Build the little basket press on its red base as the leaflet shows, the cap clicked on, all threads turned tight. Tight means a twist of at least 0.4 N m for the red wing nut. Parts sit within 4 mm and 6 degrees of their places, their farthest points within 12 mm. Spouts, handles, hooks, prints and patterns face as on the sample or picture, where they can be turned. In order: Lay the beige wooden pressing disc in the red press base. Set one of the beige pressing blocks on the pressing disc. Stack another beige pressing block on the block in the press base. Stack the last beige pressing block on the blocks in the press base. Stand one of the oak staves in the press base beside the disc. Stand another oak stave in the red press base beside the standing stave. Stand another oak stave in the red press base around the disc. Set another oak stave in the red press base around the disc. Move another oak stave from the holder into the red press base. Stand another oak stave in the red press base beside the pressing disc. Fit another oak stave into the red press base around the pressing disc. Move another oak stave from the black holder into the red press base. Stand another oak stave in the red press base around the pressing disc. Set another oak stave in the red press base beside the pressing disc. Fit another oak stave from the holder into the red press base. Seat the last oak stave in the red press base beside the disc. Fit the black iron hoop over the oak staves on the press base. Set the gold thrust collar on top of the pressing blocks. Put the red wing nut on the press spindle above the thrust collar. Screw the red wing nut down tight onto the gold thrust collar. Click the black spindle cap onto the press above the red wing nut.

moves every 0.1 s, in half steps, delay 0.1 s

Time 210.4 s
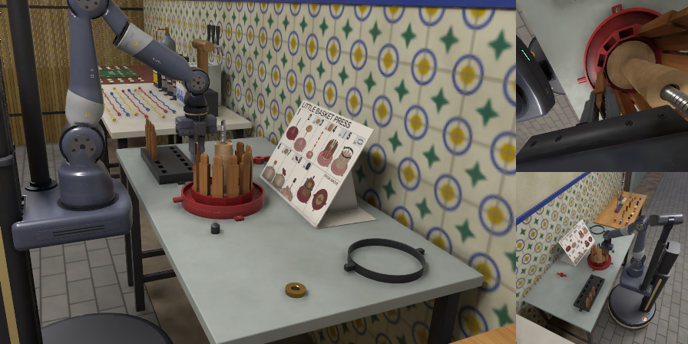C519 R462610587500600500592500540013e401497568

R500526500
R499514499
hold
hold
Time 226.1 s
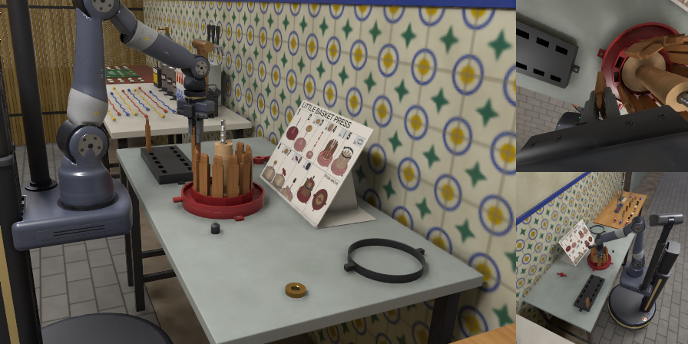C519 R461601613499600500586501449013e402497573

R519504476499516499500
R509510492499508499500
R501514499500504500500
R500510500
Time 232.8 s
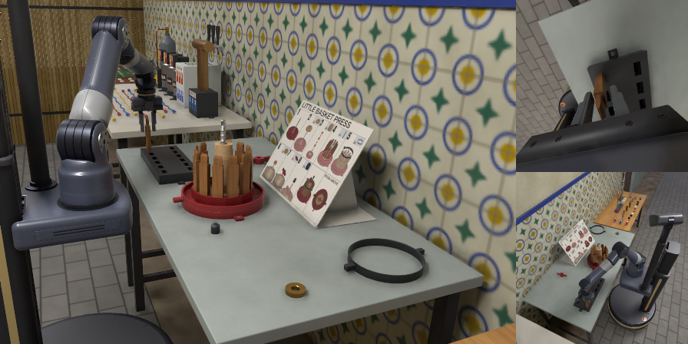C519 R402616702501600499592500540032e394520626

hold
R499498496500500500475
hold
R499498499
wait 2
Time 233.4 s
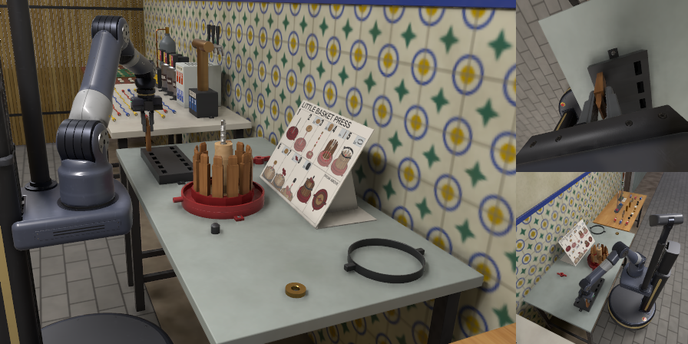C519 R402616702501600499592500540014e394520626

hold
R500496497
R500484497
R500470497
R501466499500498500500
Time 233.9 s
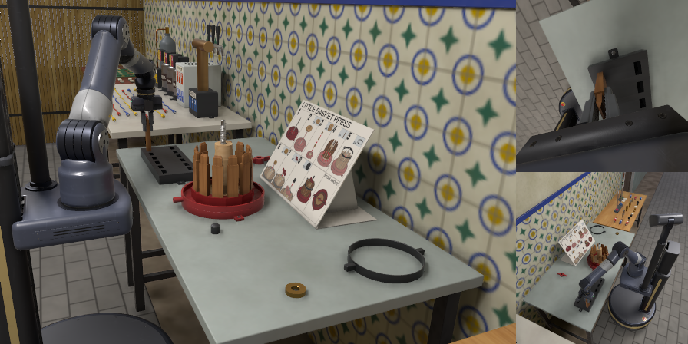C519 R402614701501600499592500540014e394519625

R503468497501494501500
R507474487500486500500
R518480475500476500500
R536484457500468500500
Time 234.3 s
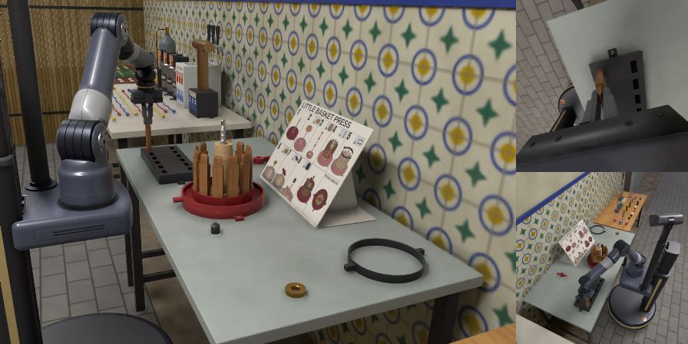C519 R403608700500600499588500547007e394516621

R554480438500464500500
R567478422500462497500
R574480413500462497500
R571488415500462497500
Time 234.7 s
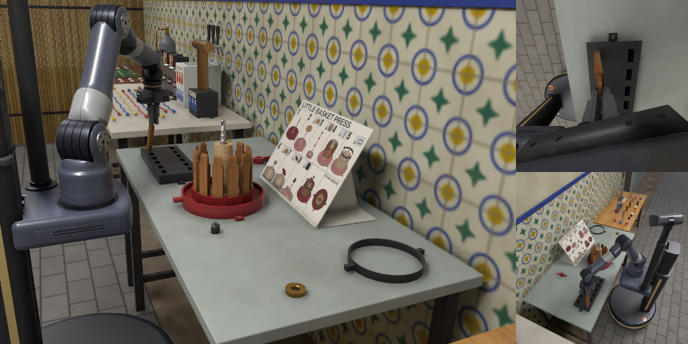C519 R414605686499600499574501568007e399509610

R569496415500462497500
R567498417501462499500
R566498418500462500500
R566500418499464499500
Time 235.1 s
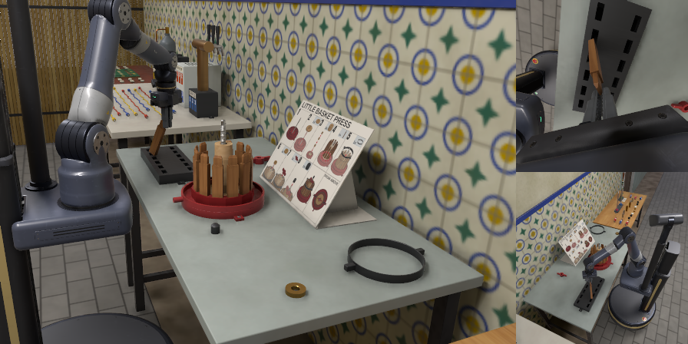C519 R429604668500600500551500586006e402504598

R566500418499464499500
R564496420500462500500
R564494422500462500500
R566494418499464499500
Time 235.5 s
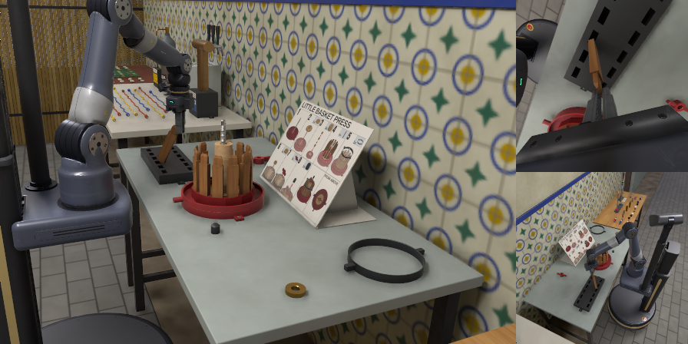C519 R444604651499600500525500597006e405501589

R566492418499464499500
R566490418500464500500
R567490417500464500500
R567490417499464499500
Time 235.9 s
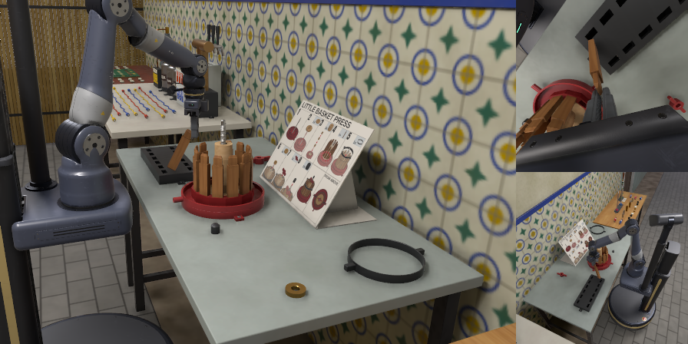C519 R456603635499600500502500600006e406500583

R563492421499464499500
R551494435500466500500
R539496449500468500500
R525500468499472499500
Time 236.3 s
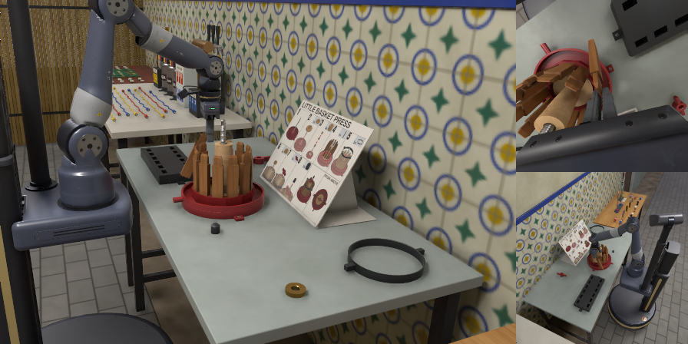C519 R471601617499600500472500596006e410499578

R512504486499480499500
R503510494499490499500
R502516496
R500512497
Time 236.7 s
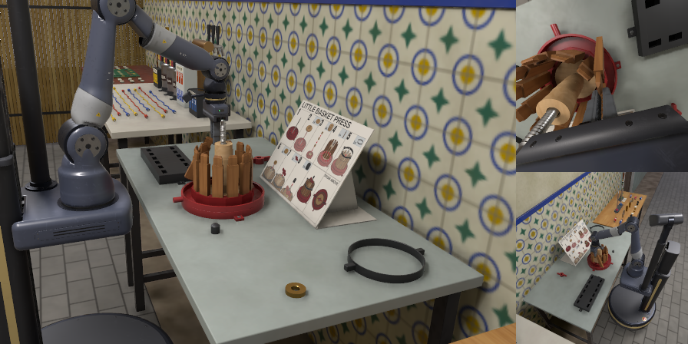C519 R473603615500600500460500592007e411500578

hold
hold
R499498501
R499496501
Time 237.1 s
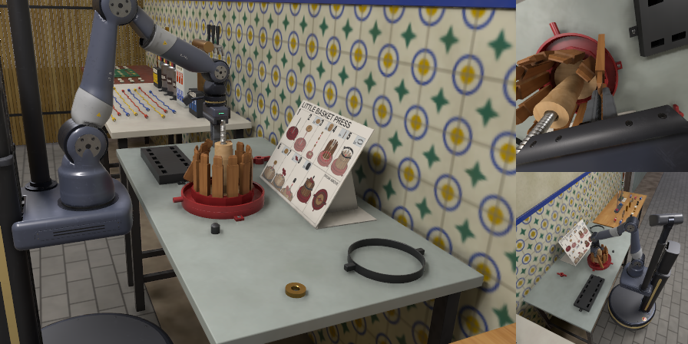C519 R473604615500600499461500592007e411500578

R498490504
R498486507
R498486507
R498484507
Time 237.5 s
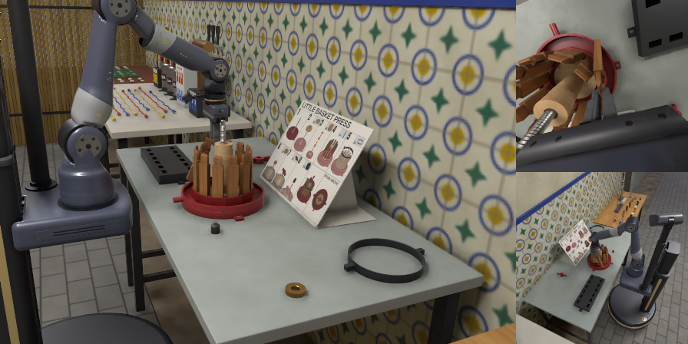C519 R473602616500600499461501592006e411500578

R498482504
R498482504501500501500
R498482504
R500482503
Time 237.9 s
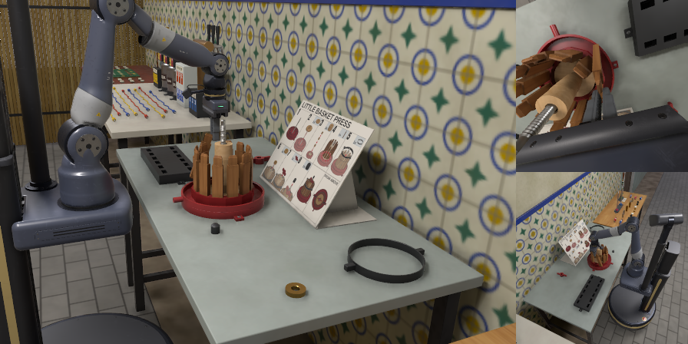C519 R473599617500600500461500592006e410499578

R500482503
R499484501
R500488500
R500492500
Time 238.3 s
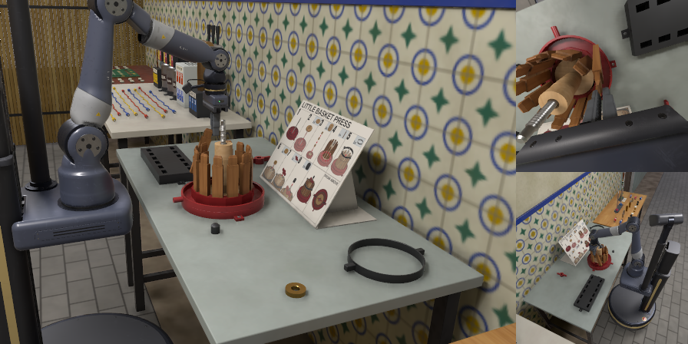C519 R473595618499600500461500592006e409499577

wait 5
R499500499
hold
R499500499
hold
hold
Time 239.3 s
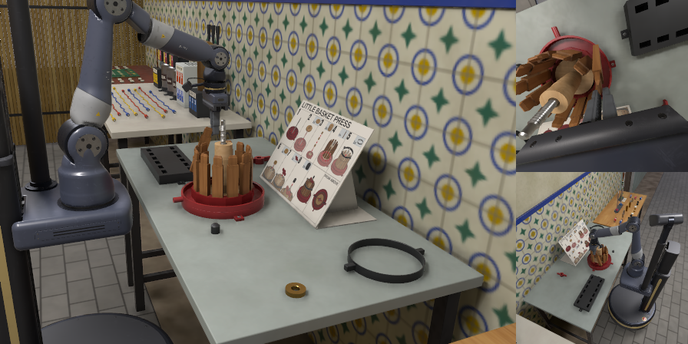C519 R473595618499600500461500592006e408499577

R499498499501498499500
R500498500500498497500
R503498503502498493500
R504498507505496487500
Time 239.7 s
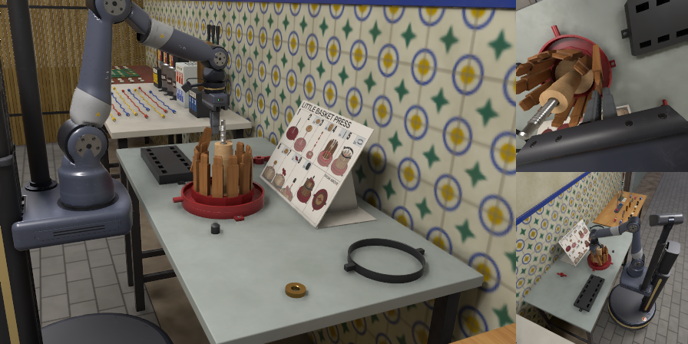C519 R473595619502600500459501591006e408499577

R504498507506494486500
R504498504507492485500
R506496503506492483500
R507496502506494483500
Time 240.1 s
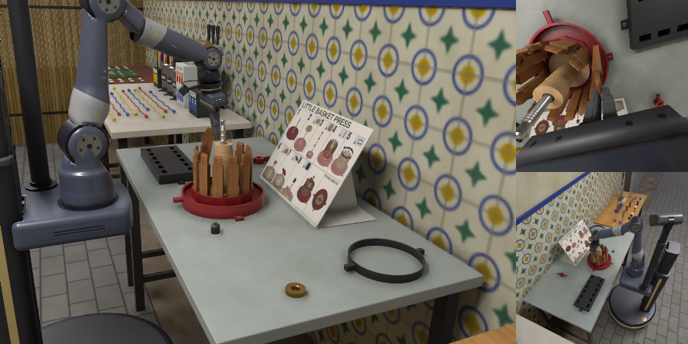C519 R474594620514599506455501589006e403498574

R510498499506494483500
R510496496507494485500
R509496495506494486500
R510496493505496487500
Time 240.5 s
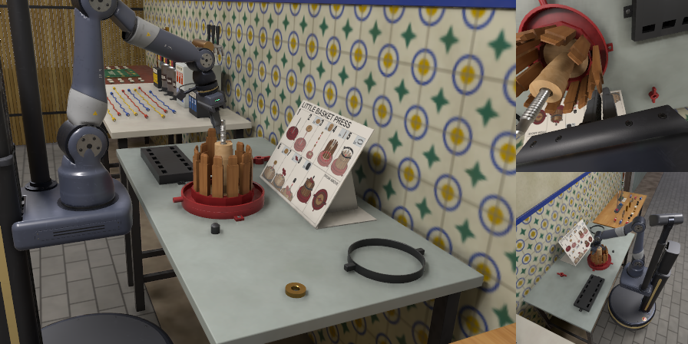C519 R476594620525596511451503587006e399497572

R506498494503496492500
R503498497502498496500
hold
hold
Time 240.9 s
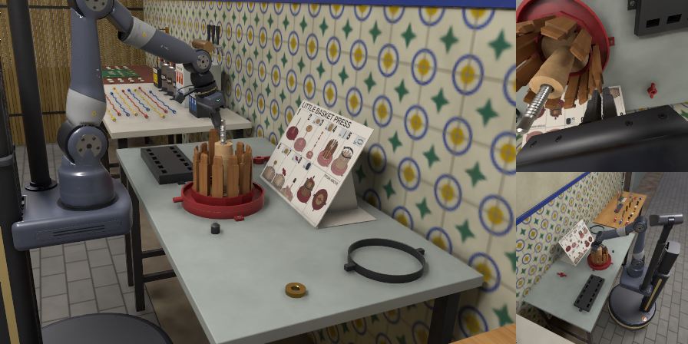C519 R477594619529595513450503586006e398496571

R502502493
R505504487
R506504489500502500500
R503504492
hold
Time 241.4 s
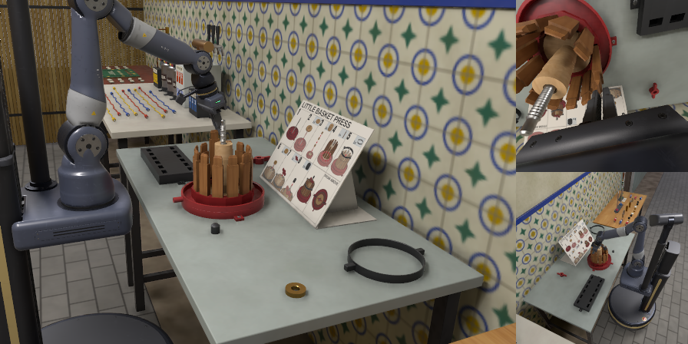C519 R478595617529595513450503587006e399497571

R500500497
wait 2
R497500500
R497502500
R497504500
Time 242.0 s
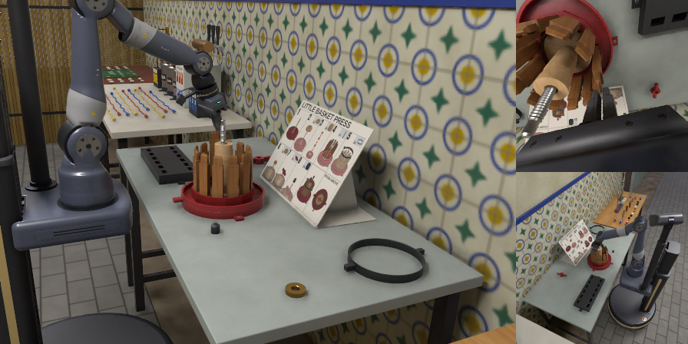C519 R478595617529595513450504587006e399497571

R499504499
R500506500
R500510500
R499510499
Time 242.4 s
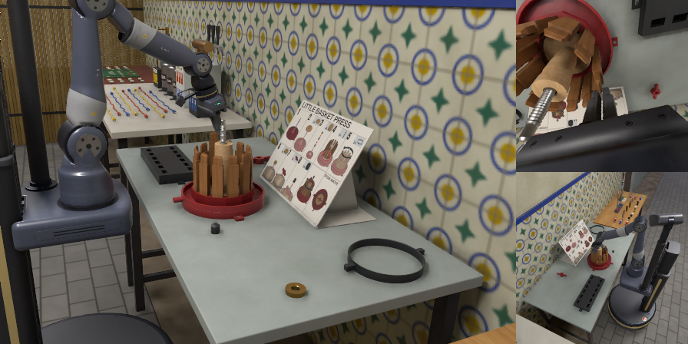C519 R478597617529595513450504587006e400497571

R500510497
R500512497
R499512499
hold
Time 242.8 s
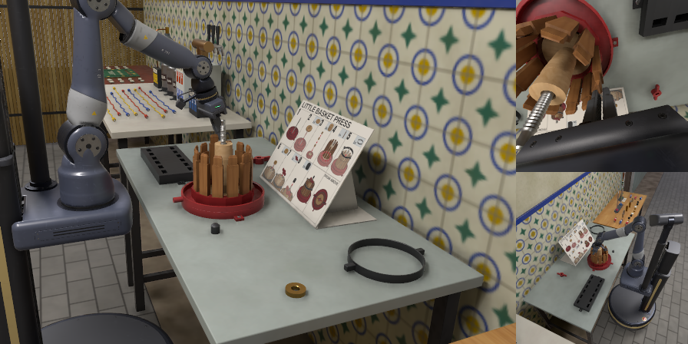C519 R478598617529595513450503587006e400497572

hold
hold
R501502499501500501517
hold
R500502500500500500500
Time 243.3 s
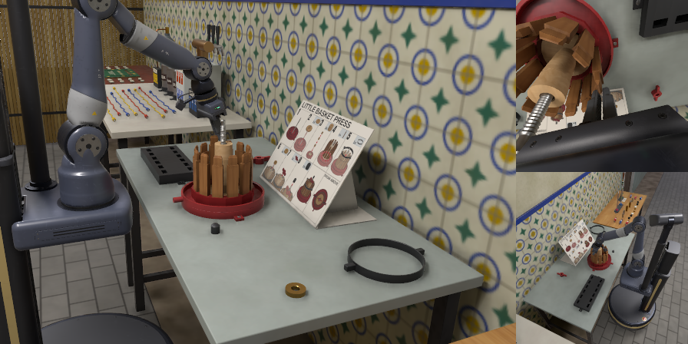C519 R478599617528595513450503587012e401497572

hold
hold
R500498497
R500500497499502501509
R497500497498502504500
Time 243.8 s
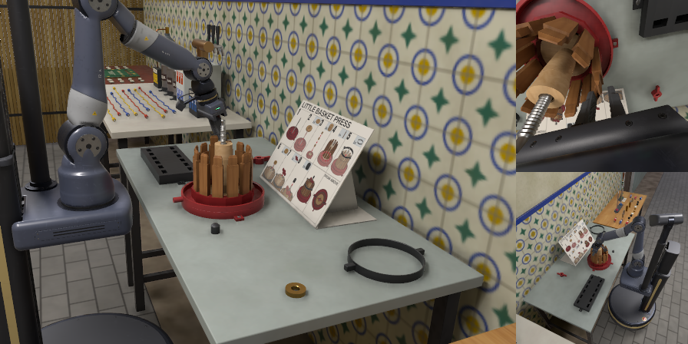C519 R478599617528595513450503587023e401497572

R494502497497504508500
R492504494495506513500
R489508494494506517500
R489512494492506518500
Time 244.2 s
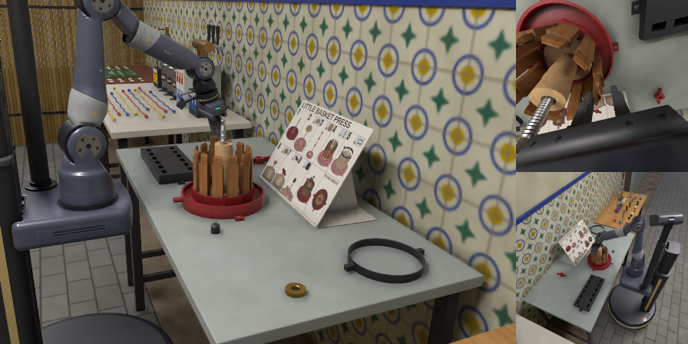C519 R476600617522597509453502588032e403497574

R487520493492506521500
R487526493492508521500
R490528493494508517500
R492524494494506514500
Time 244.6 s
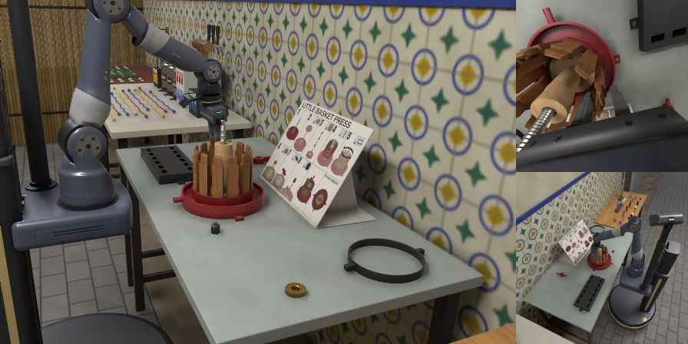C519 R474605615507600503458501591032e410499577

R492520494497504511500
R496514496498502507500
R497506497
R499500499499500501500
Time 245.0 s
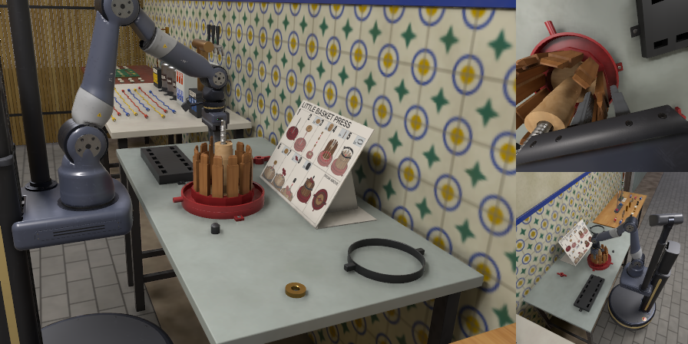C519 R473609614500600500460500592032e413501579

hold
hold
R500500500500500500494
hold
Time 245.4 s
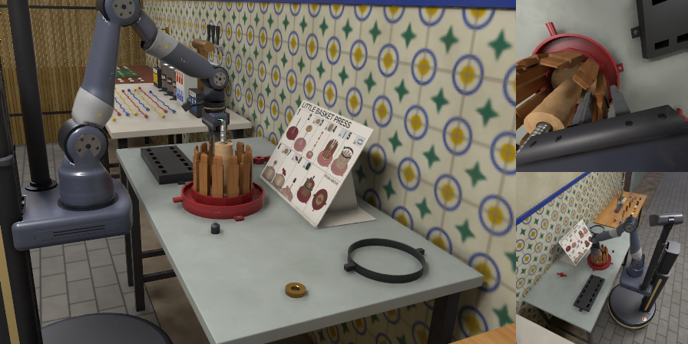C519 R472609614500600499460500592032e413501579

R500500497
hold
hold
R500498500500500500481
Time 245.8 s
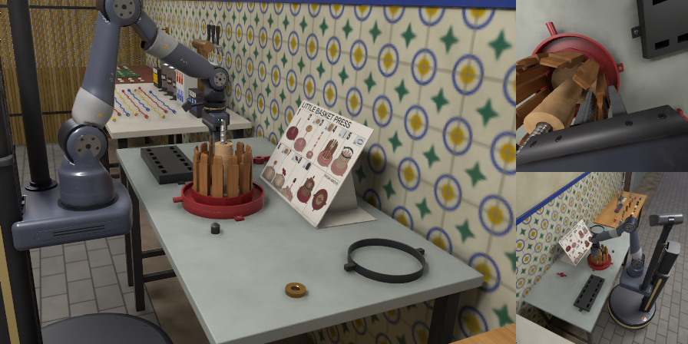C519 R473609614500600499460500592026e413501579

hold
hold
hold
R499500499
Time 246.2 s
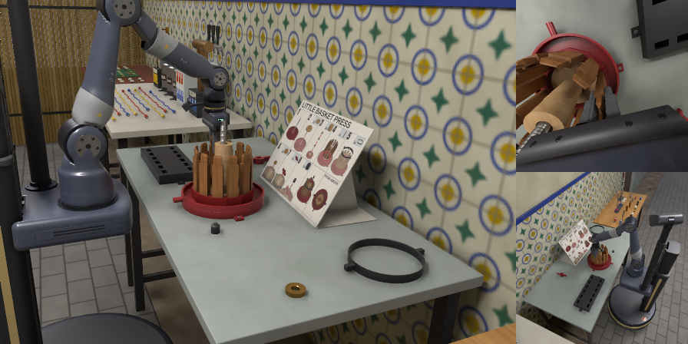C519 R473609614499600499460501592013e413501579

R499506499
R499512499
R499520499
R499524499
R499524499
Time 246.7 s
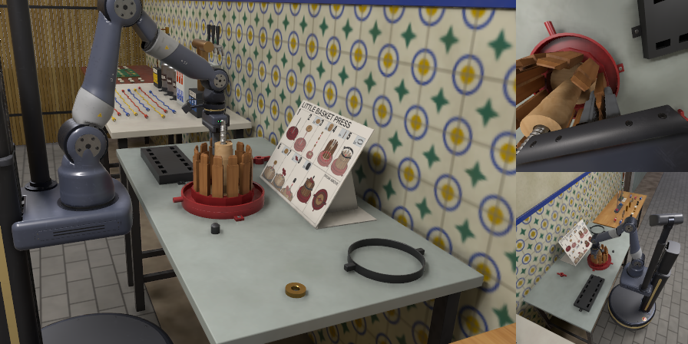C519 R472611614500600499460501592013e415501580

R499520499
R499516499
hold
hold
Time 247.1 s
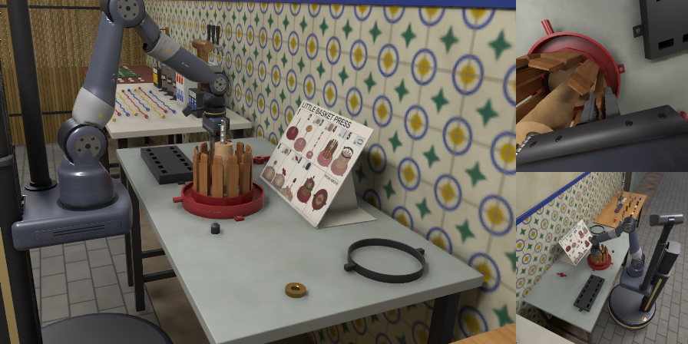C519 R473613615499600499460501592013e416502581

R499508499
R497502497501500499519
R497500497
hold
hold
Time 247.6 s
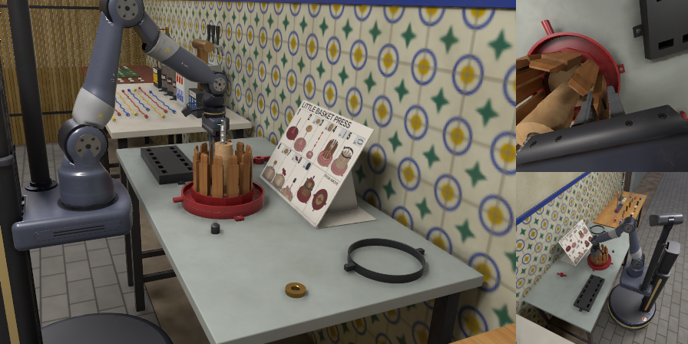C519 R472613614500600499460501592027e415501580

hold
R501498499
R500498497500500500505
R494500497500492500500
R489500494500482500500
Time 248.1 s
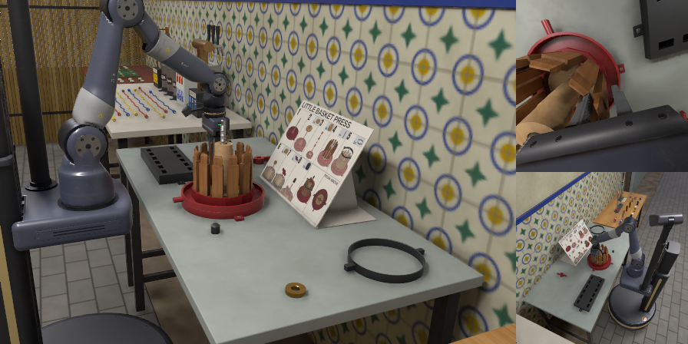C519 R472613614500600499460500591037e415501580

R485498490500474500500
R482498484500468500500
R481500483500464500500
R481498483500464500500
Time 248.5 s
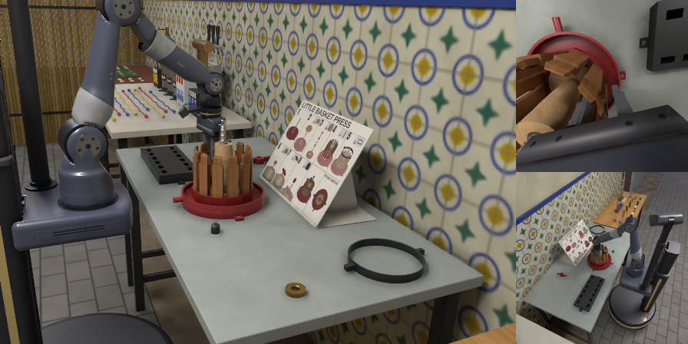C519 R469613612500600499444500583037e413500579

R481498483500466500500
R483498483500468500500
R488500487500476500500
R492500491500484500500
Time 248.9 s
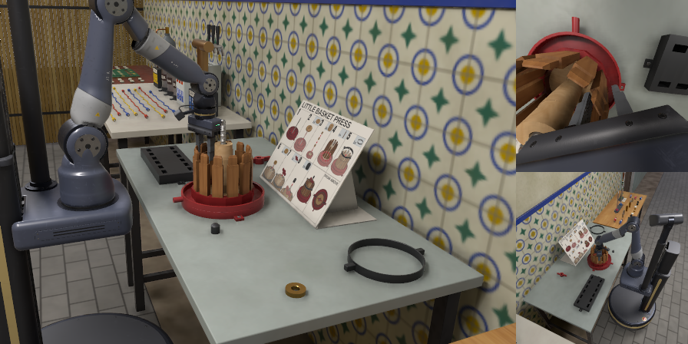C519 R465612608500600500423500564037e409499576

R497500494500492500500
hold
hold
hold
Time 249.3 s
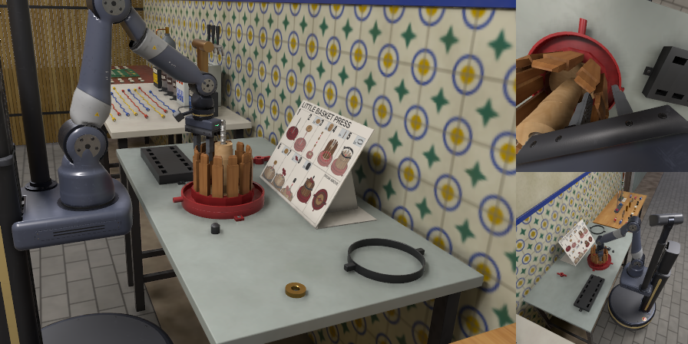C519 R465613607500600500420500560037e408499576

R499498499500500500470
hold
hold
R500500500
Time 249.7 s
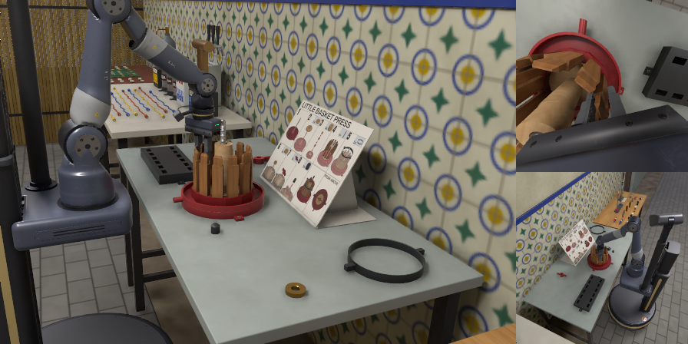C519 R464612607500600500420500559015e408499576

hold
hold
R501500499
R499502499
R497506500
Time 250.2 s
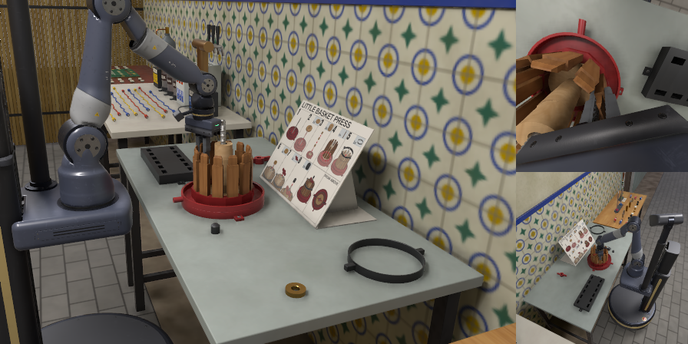C519 R464613608499600500420499560013e409499576

R499510499
R499514499500500500500
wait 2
R499506499
R499500499500500500519
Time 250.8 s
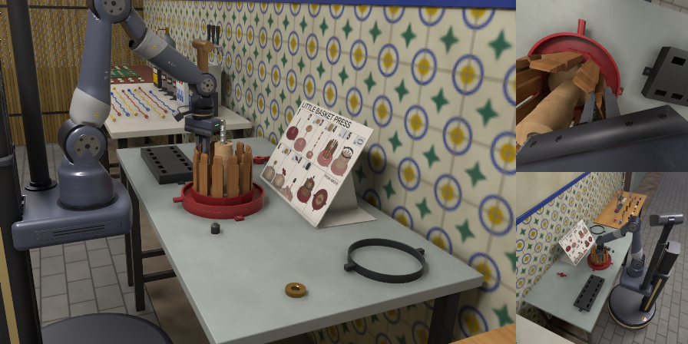C519 R464613608500600499420500560013e408499576

hold
hold
R499498499
R499496499
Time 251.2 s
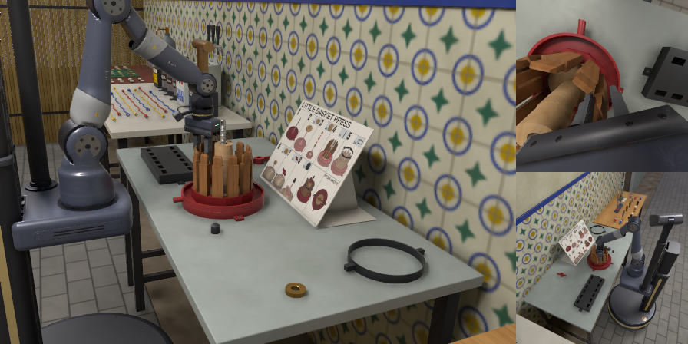C519 R464613608500600499420500560032e408499576

R501482499
R501466499
R499446499
R499434499
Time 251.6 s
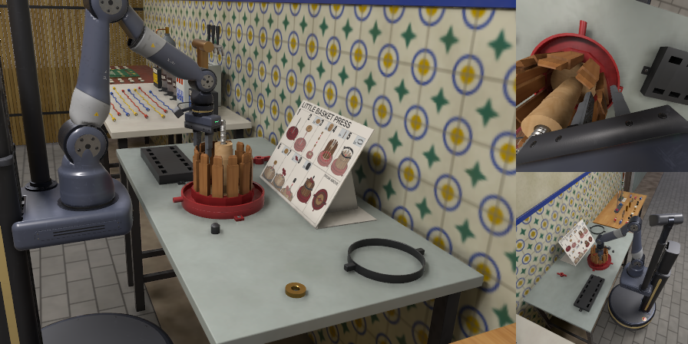C519 R464607608500600499420500560032e404498573

R499446499500504500500
R500466497499508501500
R502474493497518503500
R503478489497528503500
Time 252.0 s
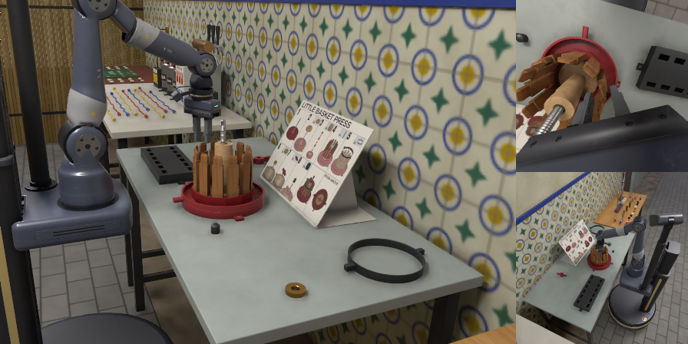C519 R464597607499600499423500563032e400497571

R505480482497532503500
R505482473497534506500
R509484466497538506500
R511488462497538503500
